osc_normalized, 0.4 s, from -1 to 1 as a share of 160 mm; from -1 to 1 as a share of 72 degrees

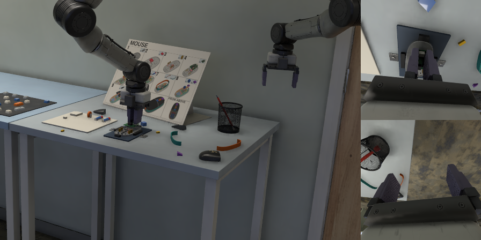R 54 -265 197, 0 0 -100, -43 -90 0, 94. L 198 216 43, 0 0 -100, -74 -68 0, 13. Base. Camera -1479 734 542, 89 -37 -27, -36 -93 6

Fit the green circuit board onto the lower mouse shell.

[0.000, 0.000, 0.000, 0.000, 0.000, 0.000, -1.00, -0.001, 0.001, -0.071, 0.000, 0.000, 0.000, 0.99, 0.000, 0.000, 0.000]
